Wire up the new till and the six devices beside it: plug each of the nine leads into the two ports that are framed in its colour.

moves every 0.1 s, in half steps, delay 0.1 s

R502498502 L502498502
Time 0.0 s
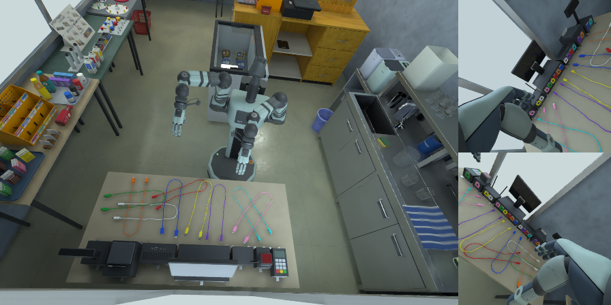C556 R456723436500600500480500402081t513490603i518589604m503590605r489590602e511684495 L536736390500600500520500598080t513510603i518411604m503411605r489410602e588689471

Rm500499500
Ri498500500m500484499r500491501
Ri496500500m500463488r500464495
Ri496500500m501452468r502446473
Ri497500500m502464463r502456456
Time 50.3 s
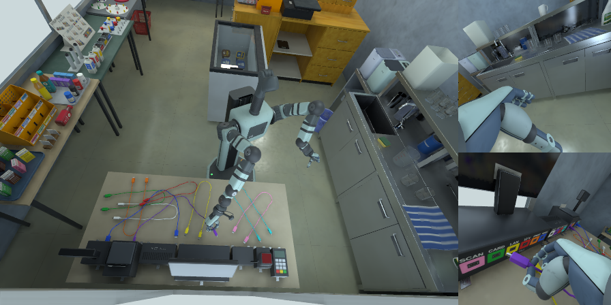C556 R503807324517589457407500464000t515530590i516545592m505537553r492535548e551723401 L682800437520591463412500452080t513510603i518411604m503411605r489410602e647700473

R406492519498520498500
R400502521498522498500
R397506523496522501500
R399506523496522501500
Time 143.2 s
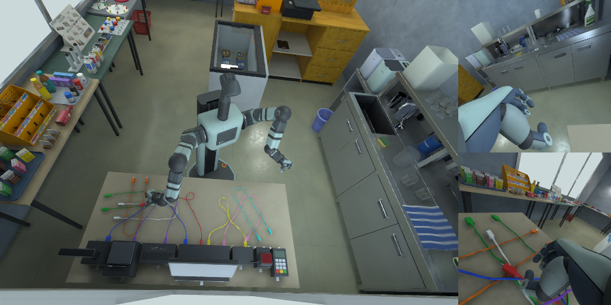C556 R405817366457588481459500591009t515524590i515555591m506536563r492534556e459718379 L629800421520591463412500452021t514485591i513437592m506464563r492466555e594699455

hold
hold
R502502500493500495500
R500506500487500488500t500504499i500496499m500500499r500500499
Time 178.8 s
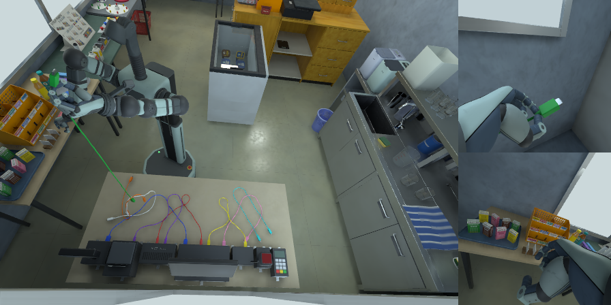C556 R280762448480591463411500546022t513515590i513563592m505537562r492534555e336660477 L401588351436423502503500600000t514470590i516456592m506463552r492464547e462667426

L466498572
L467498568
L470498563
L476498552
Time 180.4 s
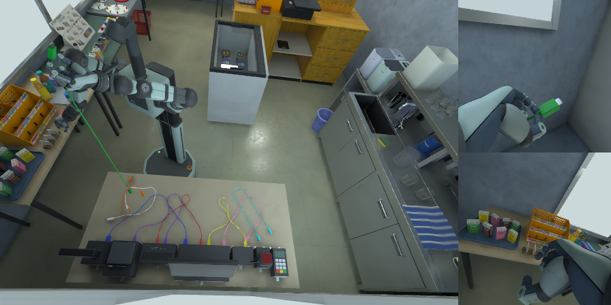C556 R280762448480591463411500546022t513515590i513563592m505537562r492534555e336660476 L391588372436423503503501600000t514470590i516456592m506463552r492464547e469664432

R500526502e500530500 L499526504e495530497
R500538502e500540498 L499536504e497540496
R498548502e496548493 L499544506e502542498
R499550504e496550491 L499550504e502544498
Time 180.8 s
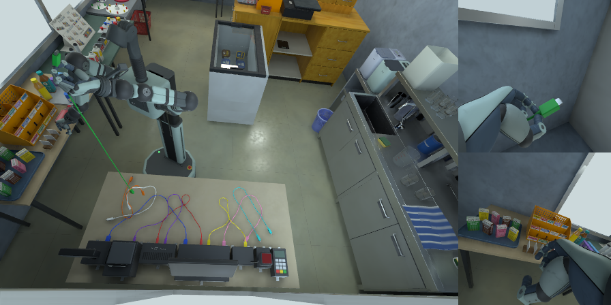C556 R280770448480591463411500546022t513515590i513563592m505537562r492534555e335669476 L391595372436423502503501600000t514470590i516456592m506463552r492464547e469672432

R500542502e499544496 L499542504e500542498
R500538502e500542498 L499538506e497540496
R498538502e498540498 L499536506e497540496
R499536504e498538500 L499534504e496538499
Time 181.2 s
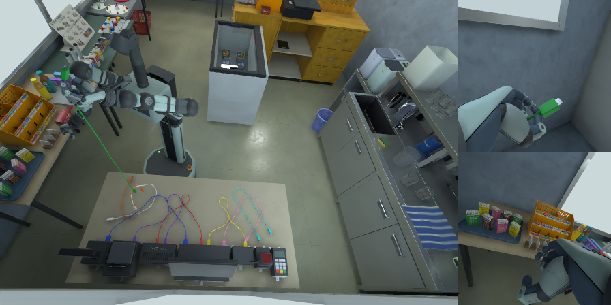C556 R280779448480591463411500546022t513515590i513563592m505537562r492534555e335676475 L391604372436423502503501600000t514470590i516456592m506463552r492464547e469679432

R499536504e500540500 L499534504e496538499
R500540502e500542498 L499538506e498540498
R500538502e500542500 L499536504e496540499
R500538502e498542500 L499538504e496540499
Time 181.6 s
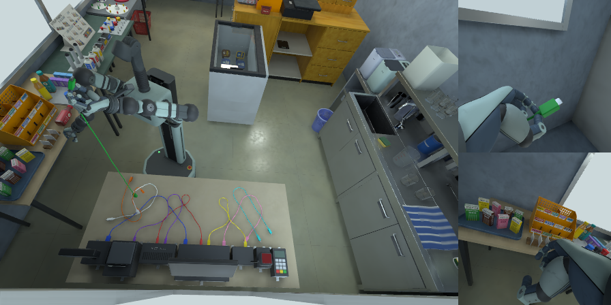C556 R280789448480591463411500546022t513515590i513563592m505537562r492534555e335687475 L391614372436423502503501600000t514470590i516456592m506463552r492464547e469690432

R499538504e498542498 L499538504e498540498
R499538504e500540498 L499536504e498540498
R498532502e500538502 L499530504i502509495e494536499
R500522502e502528508 L499520504t501494497i501506497e490530500
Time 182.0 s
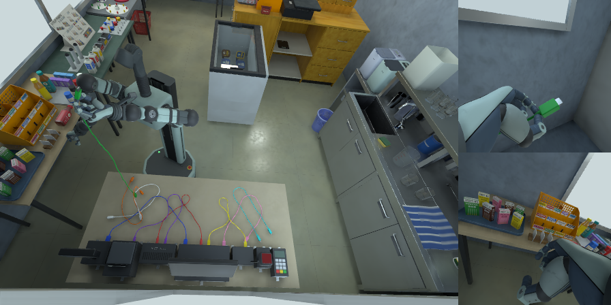C556 R280797448480591463411500546022t513515590i513563592m505537562r492534555e335695476 L391623372436423502503501600000t514470590i516456592m506463552r492464547e469699432

R500508502e501514506 L499506506t501495498i501505498
L499500506
Lm500500501
Lr500500501
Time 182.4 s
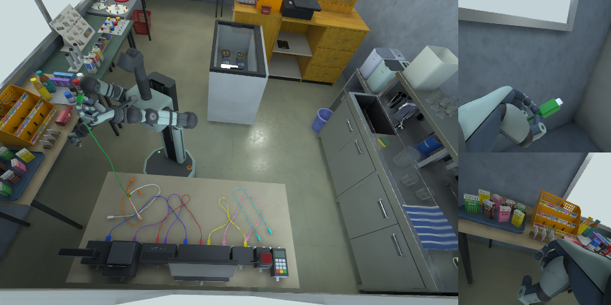C556 R280799448480591463411500546022t513515590i513563592m505537562r492534555e336697477 L391624372436423503503501600000t514470591i516456592m506463552r492464547e468701432

hold
hold
hold
hold
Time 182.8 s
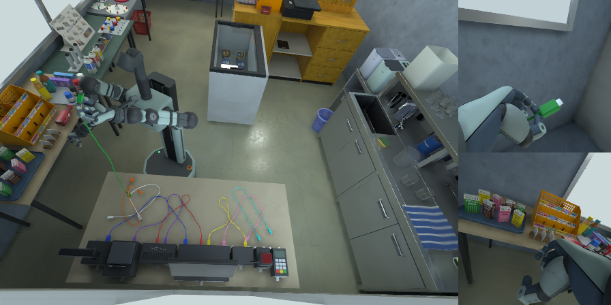C556 R280799448480591463411500546022t513515590i513563592m505537562r492534555e336697477 L391625372436423502503501600000t514470591i516456592m506463553r492464548e468701432

L489500506
L477500507
L459500509
L443500512
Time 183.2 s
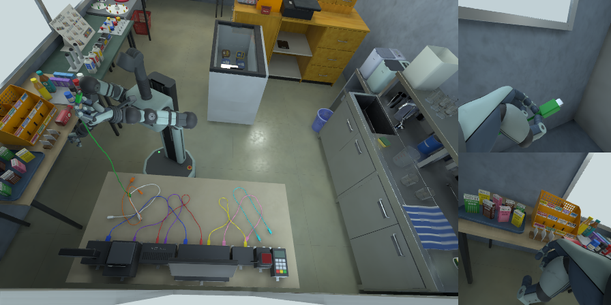C556 R280799448480591463411500546022t513515590i513563592m505537562r492534555e336697477 L389625372436423503503501600000t514470591i516456592m506463553r492464548e467700432

L429500515
L421502514502500500500
L419502515
L421502514
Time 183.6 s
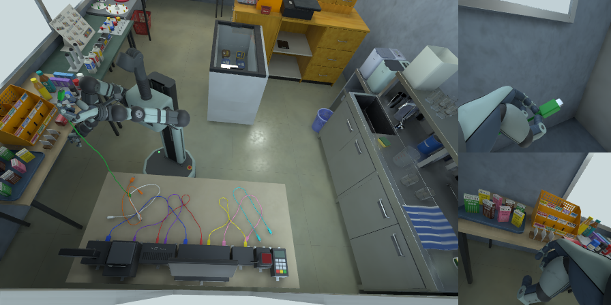C556 R280799448480591463411500546022t513515590i513563592m505537562r492534555e336697477 L371626374436423502503500600000t514470591i516456592m506463553r492464548e453696431

L429500513
L439500511
L459500509
L475500507
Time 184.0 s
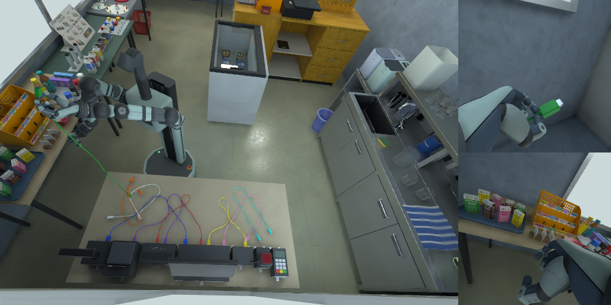C556 R280799448480591463411500546022t513515590i513563592m505537562r492534555e336697477 L356626376436423502503500600000t514470591i516456592m506463553r492464548e442694431

L491498506
Lt501494497
Lt501493497i501507496
Lt501492496r500500499
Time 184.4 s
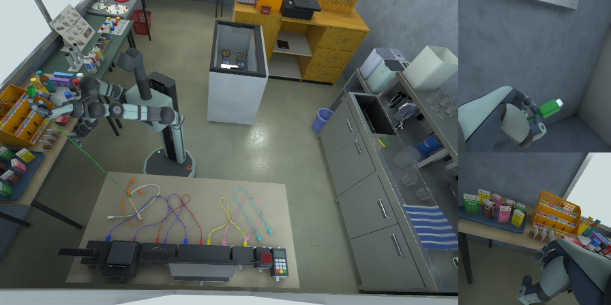C556 R280799448480591463411500546022t513515590i513563592m505537562r492534555e336697477 L354626376436423502503500600000t514470591i516456592m506463553r492464548e441694431

Lt502491496i502508495
Lt502490495i502509494m500500499
Lt502489494i502510493
Li502510494
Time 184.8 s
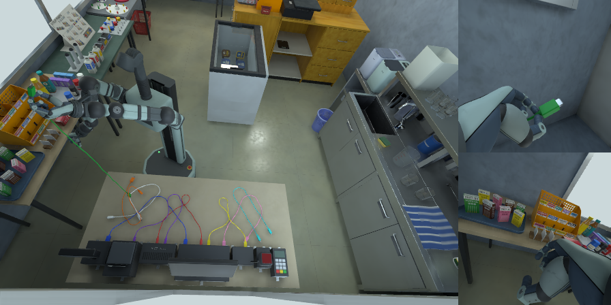C556 R280799448480591463411500546022t513515590i513563592m505537562r492534555e336697477 L354626376436423502503500600000t514470591i516456592m506463553r492464547e441694431

L503498504
hold
hold
hold
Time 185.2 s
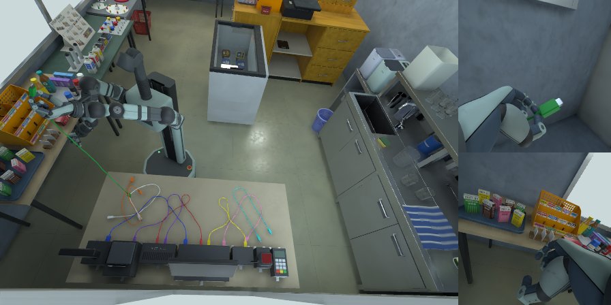C556 R280799448480591463411500546022t513515590i513563592m505537562r492534555e336697477 L355626376436423502503500600000t514470590i516456592m506463552r492464547e441694431

R500496502 L501494504
R500482502e499486496 L501482504e496484499
R500466502e497468496 L501466504e498466498
R501454504e498458498 L501452506e496458499
R501448504e501454504 L501448504e490458500
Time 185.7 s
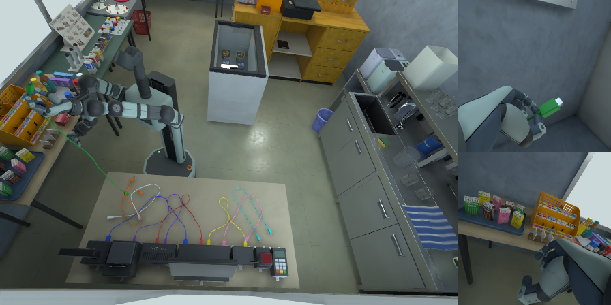C556 R280794448480591463411500546022t513515590i513563592m505537562r492534555e336690477 L355621376436423502503500600000t514470590i516456592m506463552r492464547e440688431

R500448502e501456504 L501450504e490460500
R500458502e500462498 L501456504t502491496i502508495e495462497
R500462502e497464495 L500460502t501494497i501506497e497462496
R500464502e496466493 L502464502t501495498i501505498e501462496
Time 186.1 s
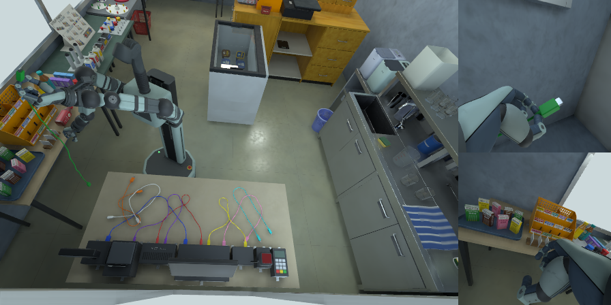C556 R280783448480591463411500546022t513515590i513563592m505537562r492534555e336680478 L354610377436423502503500600000t514470591i516456592m506463552r492464547e440679431

R500476502e495474487 L503476504m500500501e505468495
Li501505497r500500501
hold
R500498502 L500498502
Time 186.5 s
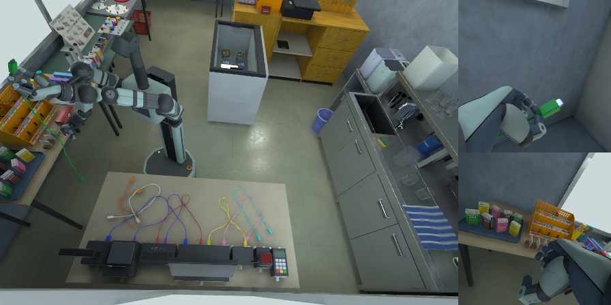C556 R280779448480591463411500546022t513515590i513563592m505537562r492534555e336677476 L355606376436423502503500600000t514470591i516456592m506463553r492464547e441674431

hold
hold
hold
hold
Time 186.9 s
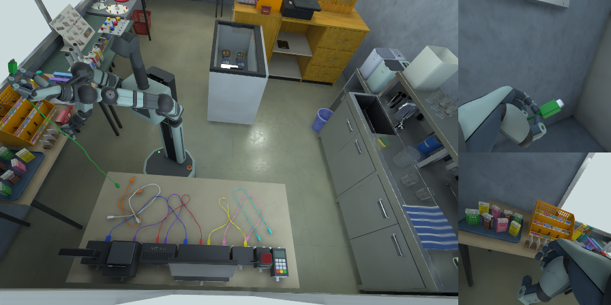C556 R280779448480591463411500546022t513515590i513563592m505537562r492534555e336677477 L355606376436423502503500600000t514470591i517456592m506463553r492464548e441674431

hold
hold
hold
hold
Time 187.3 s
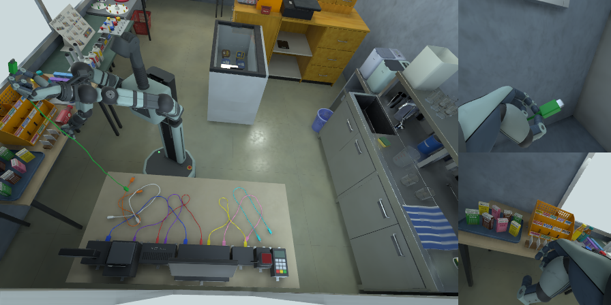C556 R280779448480591463411500546022t513515590i513563592m505537562r492534555e336677477 L355606376436423502503500600000t514470591i517456592m506463553r492464548e441674431

hold
hold
hold
hold
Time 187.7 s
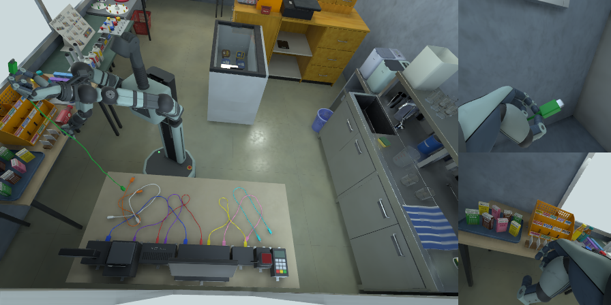C556 R280779448480591463411500546022t513515590i513563592m505537562r492534555e336677477 L355606376436423502503500600000t514470591i517456592m506463553r492464548e441674431

hold
hold
hold
hold
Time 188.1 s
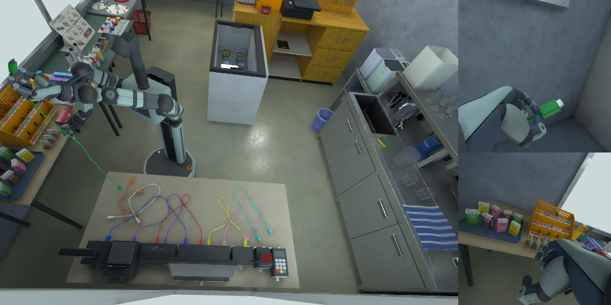C556 R280779448480591463411500546022t513515590i513563592m505537562r492534555e336677477 L355606376436423502503500600000t514470591i517456592m506463553r492464548e441674431

R500504502 L501504504
R500516502e497520496 L501516504e496518499
R500532502e498536498 L500532502e496536499
R500546502e497546495 L500544502e497544496
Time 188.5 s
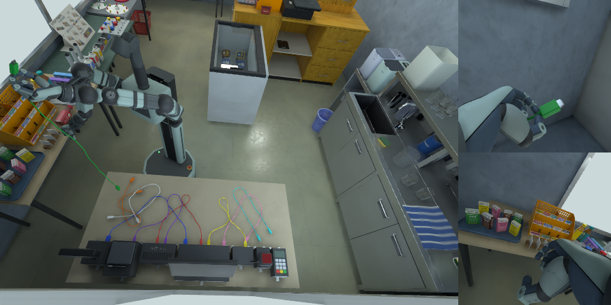C556 R280781448480591463411500546022t513515590i513563592m505537562r492534555e336678476 L355608376436423502503500600000t514470591i517456592m506463553r492464548e441676431

R500550502e496548491 L500548502e501544496
R500544502e497546495 L503544504e499542496
R500536502e500540500 L503538504e498542498
R502536502e500540500 L501536506e496542499
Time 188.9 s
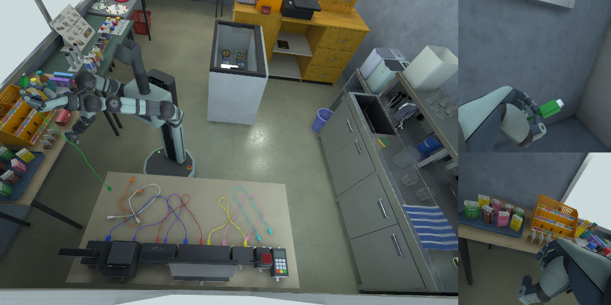C556 R280793448480591463411500546022t513515590i513563592m505537562r492534555e335691475 L355619376436423502503500600000t514470591i517456592m506463553r492464548e442687430

R501534504e500540502 L501534506e494540499
R500524502e502532508 L501524504e488538502
R500510502 L500510502
L501500504
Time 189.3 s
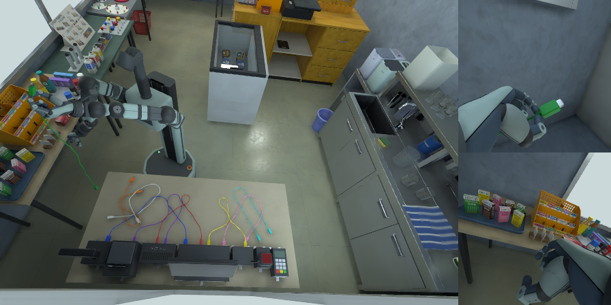C556 R280799448480591463411500546022t513515590i513563592m505537562r492534555e336697477 L355626376436423502503500600000t514470591i517456592m506463553r492464548e441694431

hold
hold
hold
hold
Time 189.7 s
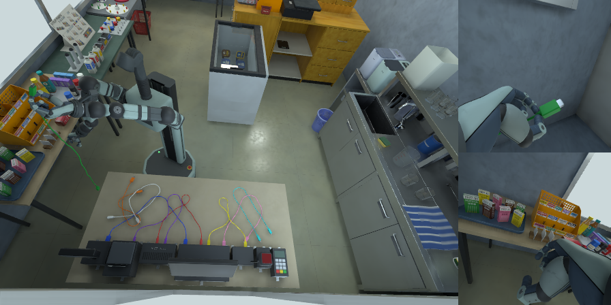C556 R280799448480591463411500546022t513515590i513563592m505537562r492534555e336697477 L355626376436423502503500600000t514470591i517456592m506463553r492464548e441694431

hold
hold
hold
hold
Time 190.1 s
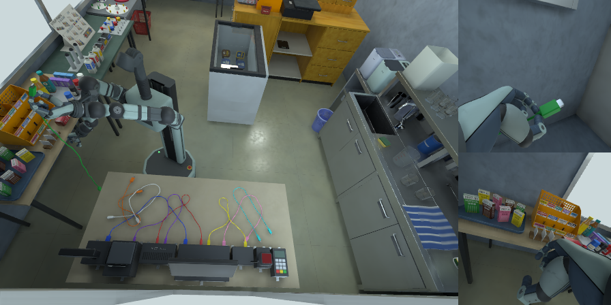C556 R280799448480591463411500546022t513515590i513563592m505537562r492534555e336697477 L355626376436423502503500600000t514470591i517456592m506463553r492464548e441694431

L501498504
hold
hold
hold
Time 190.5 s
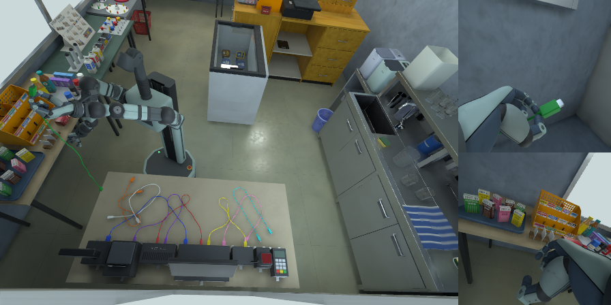C556 R280799448480591463411500546022t513515590i513563592m505537562r492534555e336697477 L355626376436423502503500600000t514470591i517456592m506463553r492464548e441694431

hold
hold
hold
hold
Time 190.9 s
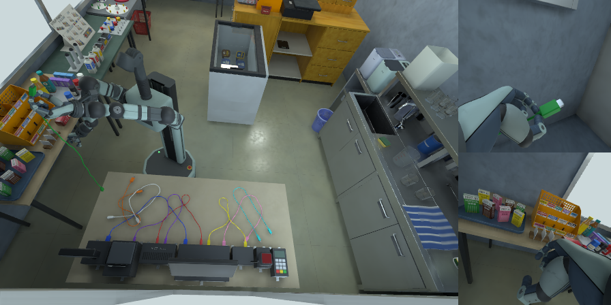C556 R280799448480591463411500546022t513515590i513563592m505537562r492534555e336697477 L355626376436423502503500600000t514470591i517456592m506463553r492464548e441694431

hold
hold
hold
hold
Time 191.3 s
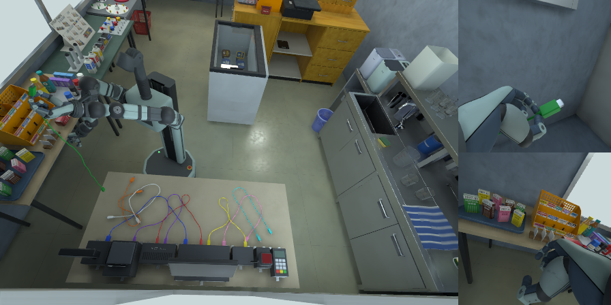C556 R280799448480591463411500546022t513515590i513563592m505537562r492534555e336697477 L355626376436423502503500600000t514470591i517456592m506463553r492464548e441694431

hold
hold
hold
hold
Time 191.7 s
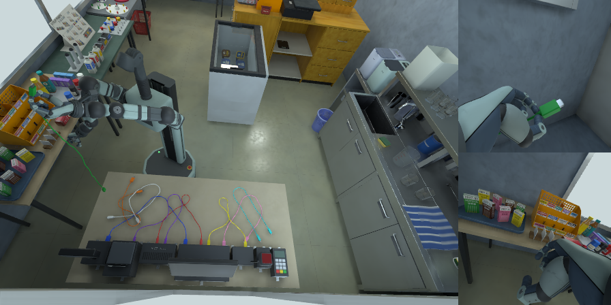C556 R280799448480591463411500546022t513515590i513563592m505537562r492534555e336697477 L355626376436423502503500600000t514470591i517456592m506463553r492464548e441694431

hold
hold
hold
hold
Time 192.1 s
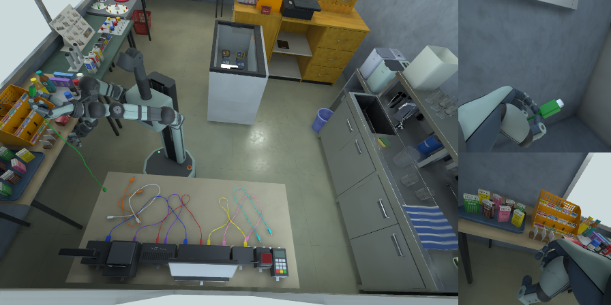C556 R280799448480591463411500546022t513515590i513563592m505537562r492534555e336697477 L355626376436423502503500600000t514470591i517456592m506463553r492464548e441694431

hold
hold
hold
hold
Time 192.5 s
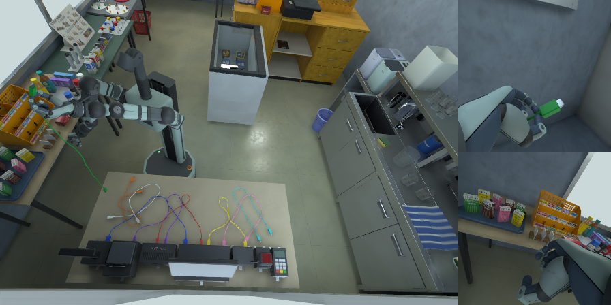C556 R280799448480591463411500546022t513515590i513563592m505537562r492534555e336697477 L355626376436423502503500600000t514470591i517456592m506463553r492464548e441694431

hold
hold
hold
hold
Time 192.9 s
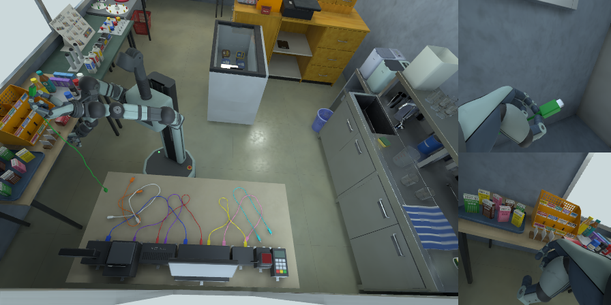C556 R280799448480591463411500546022t513515590i513563592m505537562r492534555e336697477 L355626376436423502503500600000t514470591i517456592m506463553r492464548e441694431

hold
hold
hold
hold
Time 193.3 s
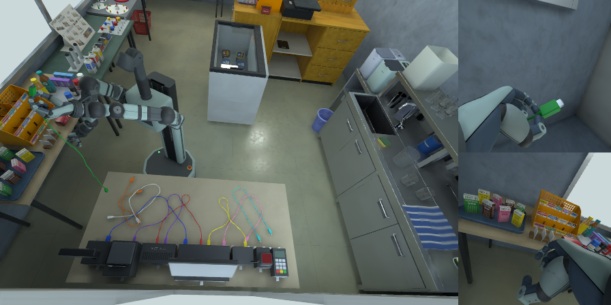C556 R280799448480591463411500546022t513515590i513563592m505537562r492534555e336697477 L355626376436423502503500600000t514470591i517456592m506463553r492464548e441694431

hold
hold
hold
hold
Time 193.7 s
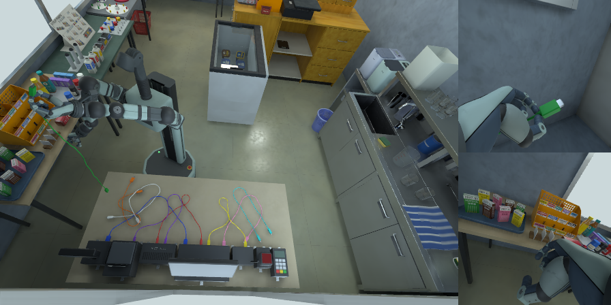C556 R280799448480591463411500546022t513515590i513563592m505537562r492534555e336697477 L355626376436423502503500600000t514470591i517456592m506463553r492464548e441694431

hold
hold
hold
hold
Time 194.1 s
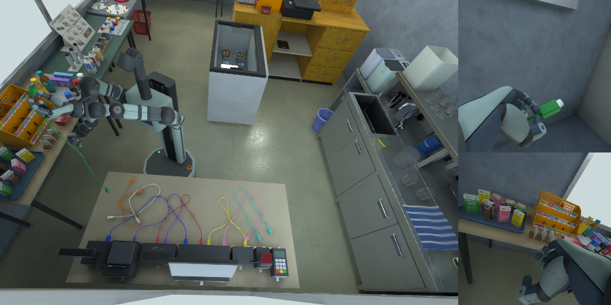C556 R280799448480591463411500546022t513515590i513563592m505537562r492534555e336697477 L355626376436423502503500600000t514470591i517456592m506463553r492464548e441694431

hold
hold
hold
B500502500
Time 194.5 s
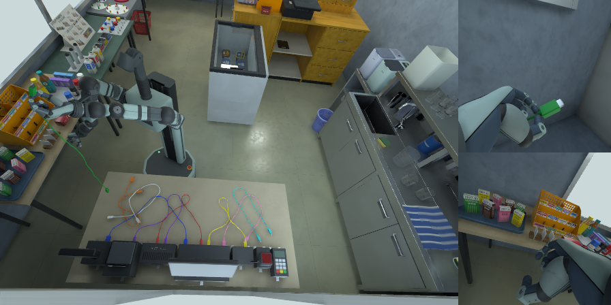C556 R280799448480591463411500546022t513515590i513563592m505537562r492534555e336697477 L355626376436423502503500600000t514470591i517456592m506463553r492464548e441694431

B499508502
B499517505
B498527508
B497537511
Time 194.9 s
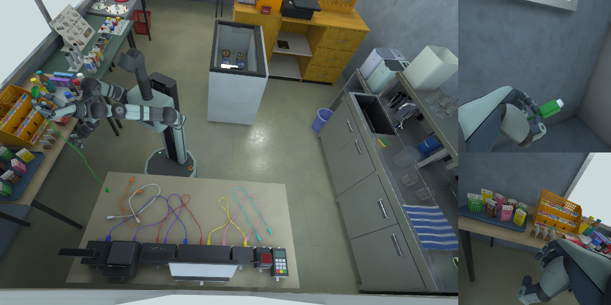C556 R286800444481591462411500545022t513515590i513563592m505537562r492534555e343697473 L361626374436423501502500600000t514470591i517456592m506463553r492464548e449694429

B497545513
B496551515
B495556517
B495559518
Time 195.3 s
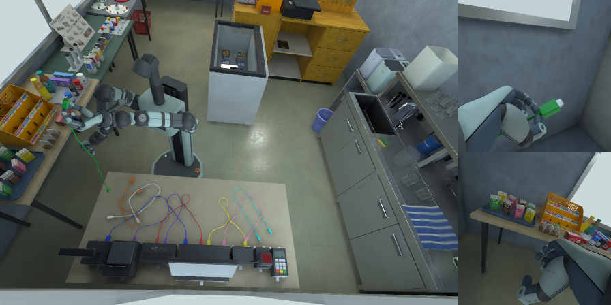C556 R311799430483591462409500540022t513515590i513563592m505537562r492534555e365697462 L390626363436423498497500600000t514470591i517456592m506463553r492464548e473694423

B495561518
B495562518
B495563519
B495559518
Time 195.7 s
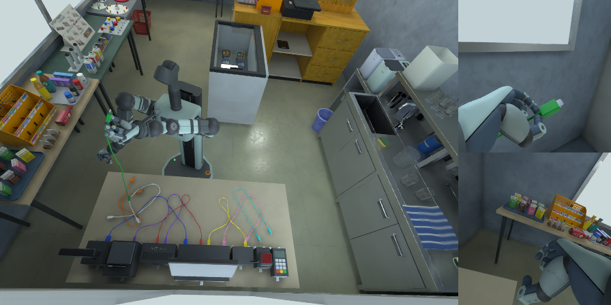C556 R338799417485591461407500536022t513515590i513563592m505537562r492534555e387697453 L420626354436423495492500600000t514470591i517456592m506463553r492464548e496694418

B495556517
B496550515
B497544513
B497537511
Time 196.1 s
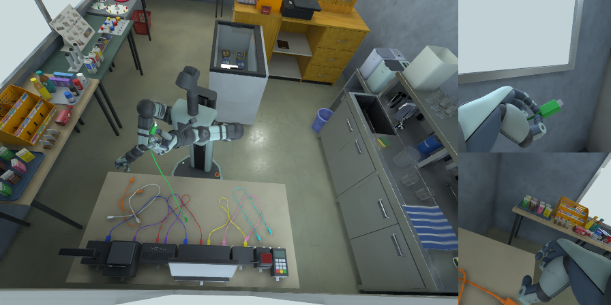C556 R369799404487591460405499531022t513515590i513563592m505537562r492534555e419697441 L455626346437423491487500599000t514470591i517456592m506463553r492464548e530694414

B498528508
B499519506
B499510503
hold
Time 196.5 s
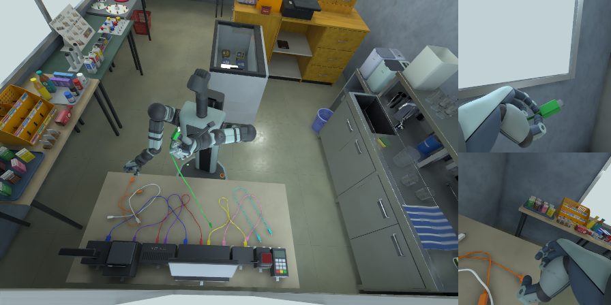C556 R379799400487591460404499529022t513515590i513563592m505537562r492534555e428697438 L467626343437423490485500599000t514470591i517456592m506463553r492464548e539694413

hold
hold
hold
hold
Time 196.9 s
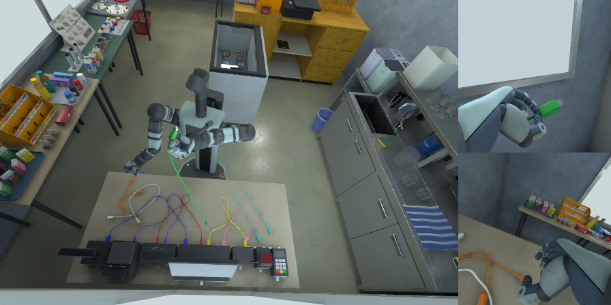C556 R378799400488591460404500529022t513515590i513563592m505537562r492534555e428697438 L465626343436423490485500599000t514470591i517456592m506463553r492464548e540694413

hold
R500498502
hold
hold
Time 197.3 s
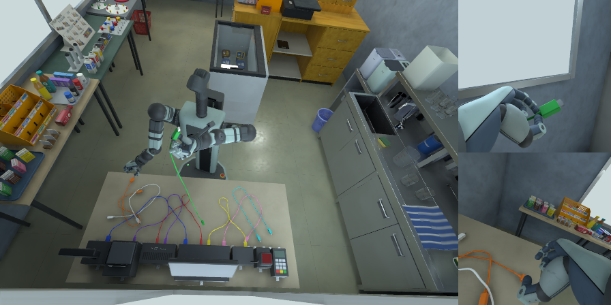C556 R379799400488591460404500529022t513515590i513563592m505537562r492534555e429697438 L466626343437423490485500599000t514470591i517456592m506463553r492464548e540694413

hold
hold
hold
hold
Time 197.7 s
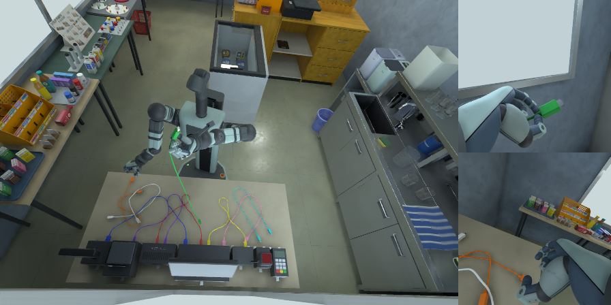C556 R379799400488591460404500529022t513515590i513563592m505537562r492534555e429697438 L466626343437423490485500599000t514470591i517456592m506463553r492464548e540694413

hold
hold
hold
hold
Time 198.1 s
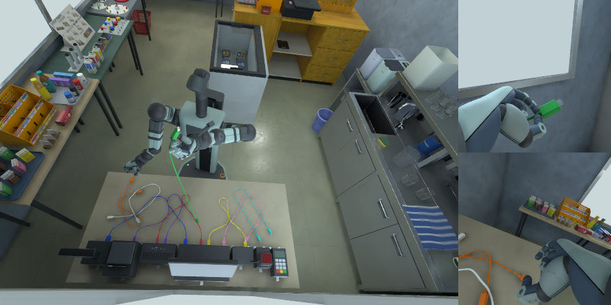C556 R379799400488591460404500529022t513515590i513563592m505537562r492534555e429697438 L466626343437423490485500599000t514470591i517456592m506463553r492464548e540694413

hold
hold
hold
L508498511500502500500
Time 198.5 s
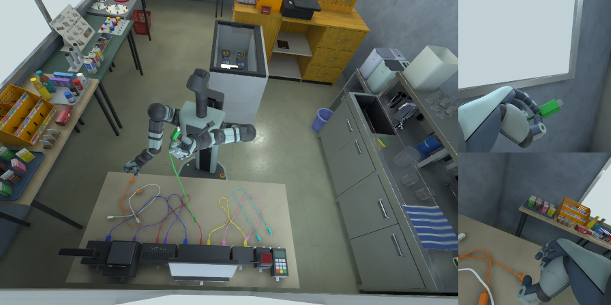C556 R379799400488591460404500529022t513515590i513563592m505537562r492534555e429697438 L466626343437423490485500599000t514470591i517456592m506463553r492464548e540694413

L518498519500506500500
L533496532500510500500
L545496542500514500500
L558498551500518500500
